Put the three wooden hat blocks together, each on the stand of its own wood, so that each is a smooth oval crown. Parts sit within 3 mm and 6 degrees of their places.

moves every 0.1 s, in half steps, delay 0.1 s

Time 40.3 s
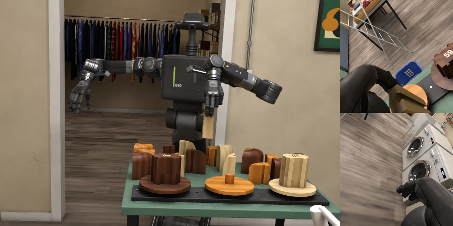C511 R397589701500600500471500404096t515488623i521606624m504606625r487607622l472604602e394545802 L545573636501600501503499600038t515481624i523428625m506428625r490458556l478458551e617553679

L614492476500496500500
L616494476
L614496474
L614498474500498498500
L614498476
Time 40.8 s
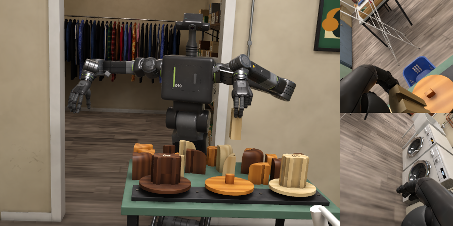C511 R397588701500600500471500404096t515488623i521606624m504606625r487607622l472604602e394545802 L570571630501600501501499600038t515481624i523428625m506428625r490458556l478458551e636551692

L614498476498496498500
L612498474
L612498474
L612498474500498500500
L610496476500496500500
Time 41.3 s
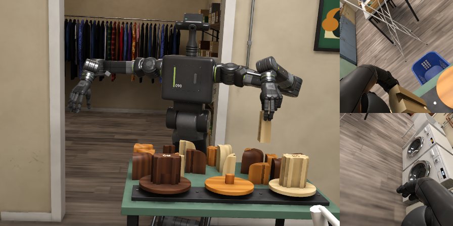C511 R397588701500600500471500404096t515488623i521606624m504606625r487607622l472604602e394545802 L599571623502600500499500600038t515481624i523428625m506428625r490458556l478458551e648548705

L612498476
L614498474
L612498474498498500500
L606504475500496498500
L600516479500496498500
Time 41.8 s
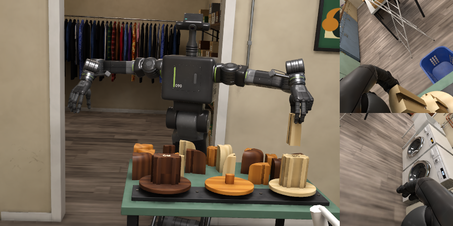C511 R397588701500600500471500404096t515488623i521606624m504606625r487607622l472604602e394545802 L627571617502600501498499600038t515481624i523428625m506428625r490458556l478458551e652546712

L573526483
L545532489
L518524495
L504512500
L500500502
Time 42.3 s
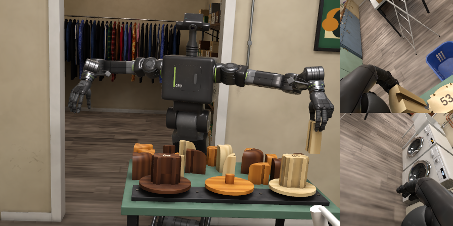C511 R397588701500600500471500404096t515488623i521606624m504606625r487607622l472604602e394545802 L646577613502600501496499600038t515481624i523428625m506428625r490458556l478458551e652546712

hold
hold
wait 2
L496498500
L494498500
hold
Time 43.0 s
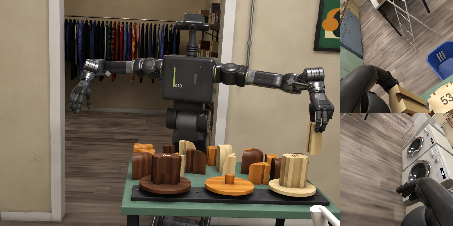C511 R397588701500600500471500404096t515488623i521606624m504606625r487607622l472604602e394545802 L646578613503600500496500600038t515481624i523428625m506428625r490458556l478458551e652546712

hold
hold
L500500500
L498504500
L498508502t503457483i498523493r500499500
L498510502500502498500
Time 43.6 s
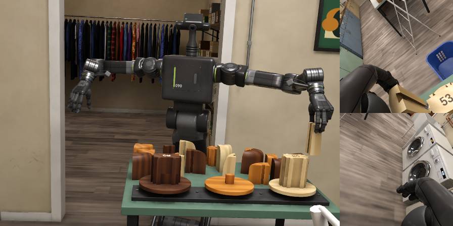C511 R397588701500600500471500404096t515488623i521606624m504606625r487607622l472604602e394545802 L646579612502600500496500600038t515481624i523428625m506428625r490458556l478458551e652547712

L498510502
L498508500
L498504500
L498504500
L498504502
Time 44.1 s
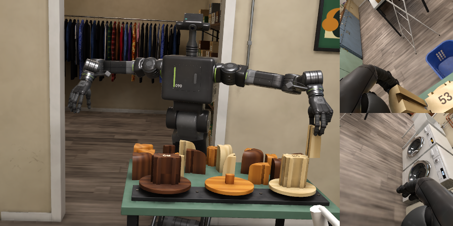C511 R397588701500600500471500404096t515488623i521606624m504606625r487607622l472604602e394545802 L646582612503600501496500600038t514481624i523428625m506428625r490457556l478458551e653547713

L498504502
L500504500
L498506500
L500508500
L498508502
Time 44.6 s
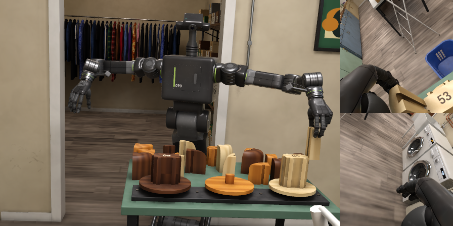C511 R397588701500600500471500404096t515488623i521606624m504606625r487607622l472604602e394545802 L646584612503600501497500600038t514481624i523428625m506428625r490457556l478458551e653547713

L500504502
hold
hold
L498500500
L500516500
L500534500500498500500
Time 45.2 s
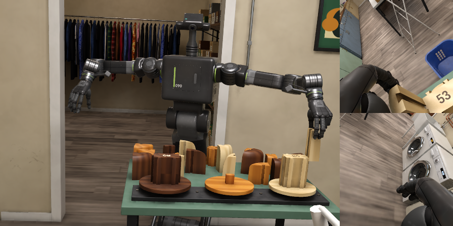C511 R397588701500600500471500404096t515488623i521606624m504606625r487607622l472604602e394545802 L646585612503600500496500600038t514481624i523428625m506428625r490457556l478458551e653547713

L502554502500498502500
L500566502500498502500
L502576502500498502500
L500572500t505457483m499523491
L500568500
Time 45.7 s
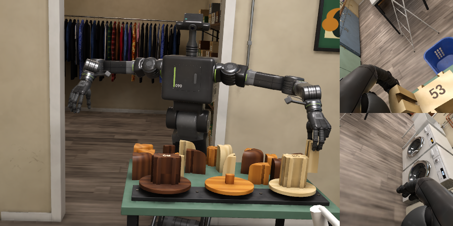C511 R397588701500600500471500404096t515488623i521606624m504606625r487607622l472604602e394545802 L646599612502600500495500600038t514481624i523428625m506428625r490457556l478458551e653549714

L500560500t504467490i498517496m499517494e496506496
L500544500t501488498i500506499m500506498
L500526500t499500500i500499500m501500500
L500512502t499501500i500499500m501499500
Lt499501500i500498500m500498500
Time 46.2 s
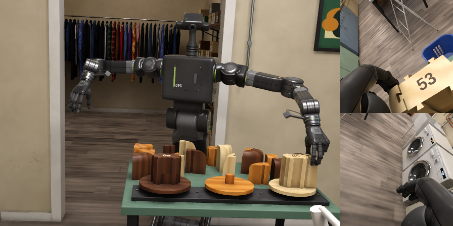C511 R397588701500600500471500404096t515488623i521606624m504606625r487607622l472604602e394545802 L646613612502600500495500600041t515483625i524427626m506427626r490457556l478458551e652551713

Lt500501500i500498500m500497500
Lt500505500i500494500m500494500r500501501l500501501
Lt500509500i500490500m500490500r500502504
Lt500507500m500493500r500501504l501502505
Lt500503500i500496500r500501507l501501504
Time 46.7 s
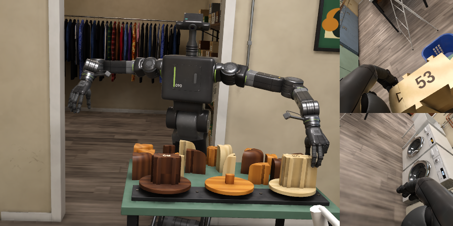C511 R397588701500600500471500404096t515488623i521606624m504606625r487607622l472604602e394545802 L647613612502600500495500600056t515490625i523419626m506418626r490459558l478459552e652551713

Ll501502504
L500484500t500499500r500501505l500500504
L500462500r500500502l500500504
L484438503498506500500r500500502
L455426511500516500500
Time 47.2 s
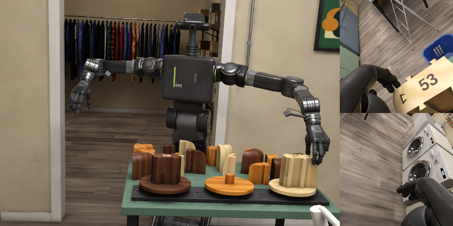C511 R397588701500600500471500404096t515488623i521606624m504606625r487607622l472604602e394545802 L647609612502600500495500600059t514491625i523416626m506417626r490460565l478461559e653551713

L427432517500528500500t501502500i500498500m500497500
L408452522500534500500
L398472525500540502500i500498500
L394486525502540502500t500501500
L396490523502540502500
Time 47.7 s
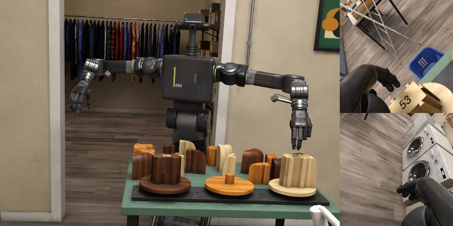C511 R397588701500600500471500404096t515488623i521606624m504606625r487607622l472604602e394545802 L629597616502600499518500598063t515492625i524415626m506414626r490460566l478461560e654547716

L394494523500540500500
L396496523500542500500
L396500523500542500500
L396502523502540502500
L396504523502540502500
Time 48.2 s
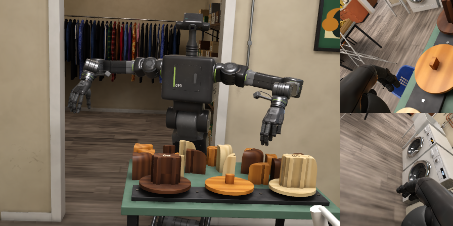C511 R397588701500600500471500404096t515488623i521606624m504606625r487607622l472604602e394545802 L600596623502600499554500584064t515493625i524414626m506414626r490460566l478461560e651551711

L396508525500540502500
L396512525500540502500e470520464
L398514525500540500500
L396514523500542500500
L398516523500540500500
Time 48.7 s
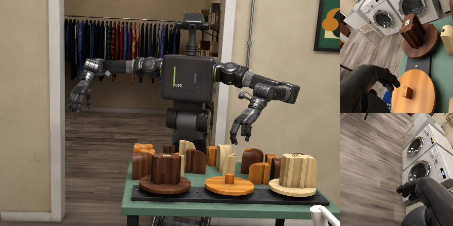C511 R397588701500600500471500404096t515488623i521606624m504606625r487607622l472604602e394545802 L574599628501600499580500560064t515493625i524414626m506414626r490460566l478461560e644556702

L398518525502540500500
L398518525502540502500
L398520525502540502500
L400522523500540500500
L398522523500540500500e429522457
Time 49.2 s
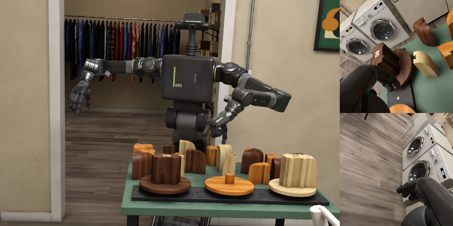C511 R397588701500600500471500404096t515488623i521606624m504606625r487607622l472604602e394545802 L548604634500600500596500529064t515493625i524414626m506414626r490460566l478461560e631564691

L398522525500540500500
L398524525500540502500
L402524525500538502500
L408524524500536500500
L426522519500530500500
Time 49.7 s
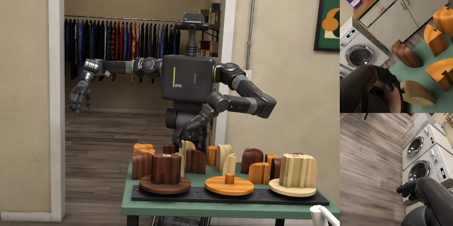C511 R397588701500600500471500404096t515488623i521606624m504606625r487607622l472604602e394545802 L525610639500600500600500498064t515493625i524414626m506414626r490460566l478461560e611570681

L457524511500518500500
L486520503
L502512502
L504502502
hold
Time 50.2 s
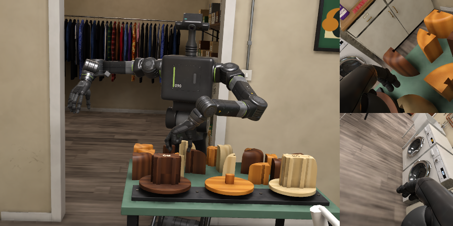C511 R397588701500600500471500404096t515488623i521606624m504606625r487607622l472604602e394545802 L514615642501600500599499484064t515493625i524414626m506414626r490460566l478461560e600573679

hold
hold
hold
L506498500
hold
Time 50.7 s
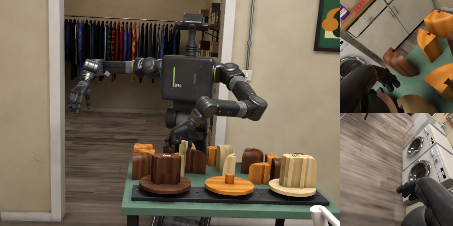C511 R396589701500600500471500404096t515488623i521606624m504606625r487607622l472604602e394545802 L514615642500600500599500484064t515493625i524414626m506414626r490460566l478461560e600573679

L506498502
hold
hold
hold
L502514504500502502500
L504532506t500498500i500502500m500503500
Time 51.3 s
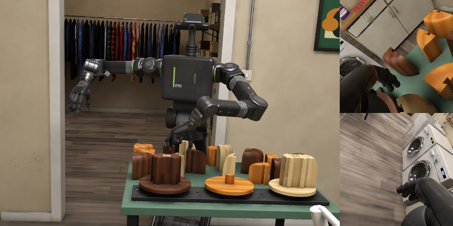C511 R397589701500600500471500404096t515488623i521606624m504606625r487607622l472604602e394545802 L515615642500600500599500484064t515493625i524414626m506414626r490460566l478461560e601573679

L504548506t500496500i500504500m500505500
L502548502m500505500
L502538502t500496500i500504500m500505500
L502524502t500496500i500505500m500506500e500504502
Lt500496500i500505500m500506500
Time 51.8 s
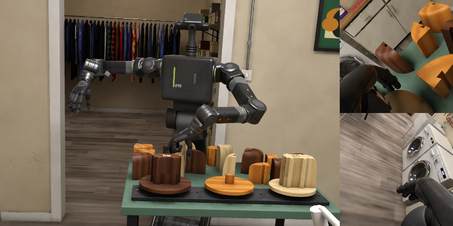C511 R397588701500600500471500404096t515488623i521606624m504606625r487607622l472604602e394545802 L515625642500600500599500483055t515489625i523418626m506419626r490460566l478461560e600578681

L504502500t500496500i500505500m500506500
Lt500496500i500506500m500506500
Lt500496500i500506500m500506500
Lt500496500i500506500m500501500
Lt500499499i500501499m500502499
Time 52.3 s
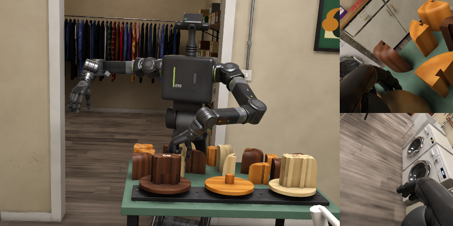C511 R397588701500600500471500404096t515488623i521606624m504606625r487607622l472604602e394545802 L515627643500600500599500483043t515484625i524427626m506427626r490460566l478461560e600578681

Lt501482497i499508498m500509497r500500499l501500499
Lt502467491i498516496m499517494r500500497l501500497
Lt504456484i498522494m499522491
Lr500500497
Lt504456483i498523493m499523491r500500497l501500498
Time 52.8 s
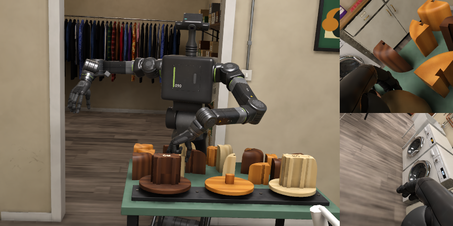C511 R397588701500600500471500404096t515488623i521606624m504606625r487607622l472604602e394545802 L515627643500600500599500483039t515482624i523428625m506429625r490460564l479461558e600578681

L506486498500498500500t504457484l501500498
L513468493500492500500r500500497l500500498
L525448480500484500500r500500497l500500498
L542436467500472500500
L557430456500462500500t504456483m500522491r500499497l500499498
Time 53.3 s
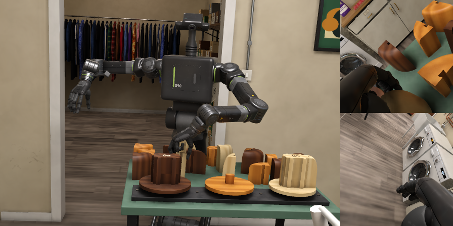C511 R397589701500600500471500404096t515488623i521606624m504606625r487607622l472604602e394545802 L516623642500600500599500486038t516482624i524429625m505429625r490460560l479461555e603576681

L561430456500458502500
L561432456500460502500
L561432454500460500500r500499499l500499499
L559436454502460500500
L557438454502460500500
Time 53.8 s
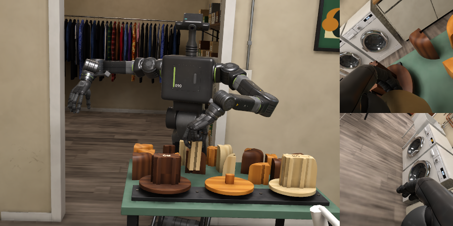C511 R397588701500600500471500404096t515488623i521606624m504606625r487607622l472604602e394545802 L531606630499600500598501522038t516482624i524429625m507429625r490459557l478459552e614568682

L557442456500460500500r499499499l500499499
L559442456500458500500e528464504
L561444456500458500500
L559446456500460500500
L559450456500460500500
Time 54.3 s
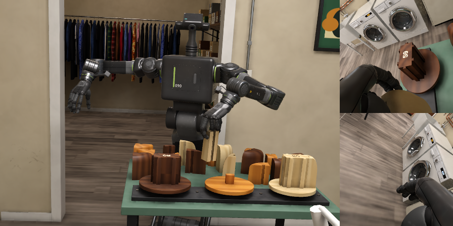C511 R397588701500600500471500404096t515488623i521606624m504606625r487607622l472604602e394545802 L545591618499600501584501555038t516482624i524429625m507429625r490458556l478458551e621560683

L559454454500460500500
L559458454500460500500
L559460456500460500500
L559464456500458500500
L559468456500458500500
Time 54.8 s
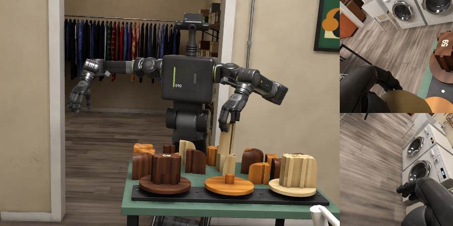C511 R397588701500600500471500404096t515488623i521606624m504606625r487607622l472604602e394545802 L559581607498600501563500578038t516482624i524429625m507429625r490458556l478458551e623554683

L559474456500460500500
L559478454498460500500
L557488456500460500500
L557494456500460500500
L555498458500460500500e488486493
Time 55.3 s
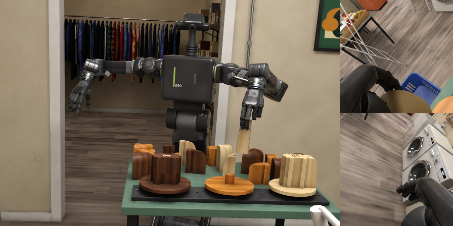C511 R397588701500600500471500404096t515488623i521606624m504606625r487607622l472604602e394545802 L575575595497600500528500596038t516482624i524429625m507429625r490458556l478458551e622551681

L555502460498462500500e487486489
L544506467498468500500e487492491
L532514478500478500500e490498495
L519510489500488498500e492504497
L510504497e498500500
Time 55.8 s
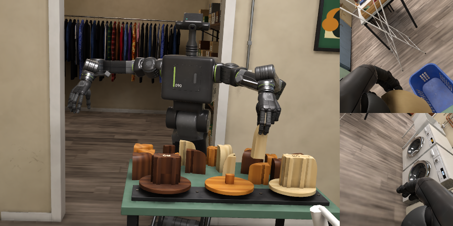C511 R397588700500600500471500404096t515488623i521606624m504606625r487607622l472604602e394545802 L586577586497600500500500600038t516482624i524429625m507429625r490458556l478458551e619548679

L502498500498498500500
hold
hold
L502498502
hold
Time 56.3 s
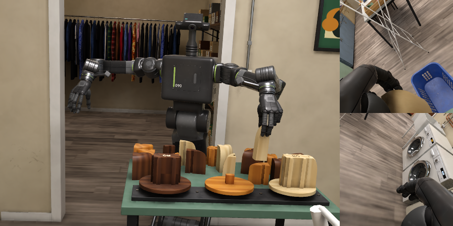C511 R397588701500600500471500404096t515488623i521606624m504606625r487607622l472604602e394545802 L587578584497600499496500600038t516482624i524429625m507429625r490458556l478458551e618549679

B497502500
B487507500
B473514500
B459521499
B451526499
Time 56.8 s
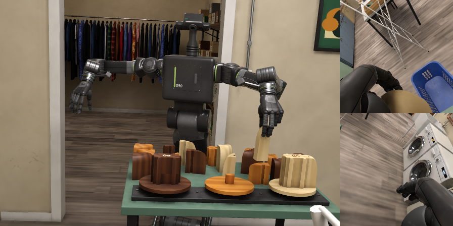C511 R399590703501600501471501404096t515488623i521606624m504606625r487607622l472604602e398544807 L589579587498600500497500600038t516482624i524429625m507429625r490458556l478458551e623549684

B447528499
B449527500
B457523500
B468517500
B483509499
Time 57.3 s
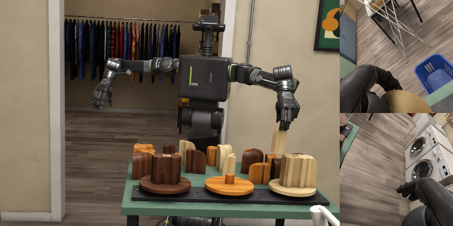C511 R422588726500600500471500404096t515488623i521606624m504606625r487607622l472604602e418545826 L612578609497600499497501600038t516482624i524429625m507429625r490458556l478458551e642549703

hold
hold
hold
hold
L507494509500500500500
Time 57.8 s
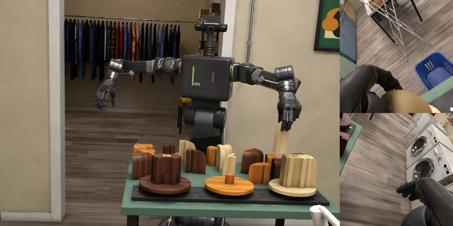C511 R423589728500600500471500404096t515488623i521606624m504606625r487607622l472604602e421545830 L613578611497600499497500600038t516482624i524429625m507429625r490458556l478458551e645549706

L507494509
hold
hold
hold
hold
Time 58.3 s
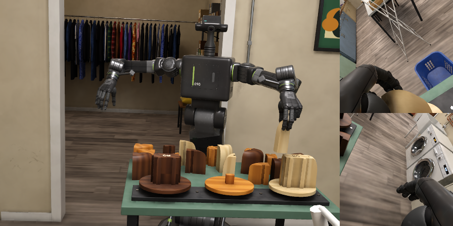C511 R424588728500600500471500404096t515488623i521606624m504606625r487607622l472604602e422545830 L614578612497600500497500600038t516482624i524429625m507429625r490458556l478458551e646549706

L502498502
L502502502
L500506500502500500500
L498508500504500500500
L498510500
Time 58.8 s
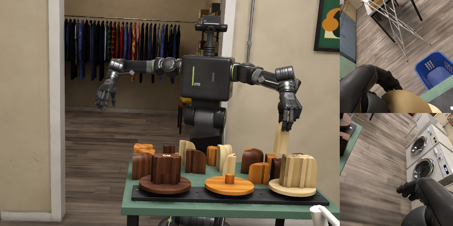C511 R424588728500600500471500404096t515488623i521606624m504606625r487607622l472604602e422545830 L614579611498600500497500600038t516482624i524429625m507429625r490458556l478458551e645549706

L498508500502500500500
L500506500
L502504502
L504504502
L502504502
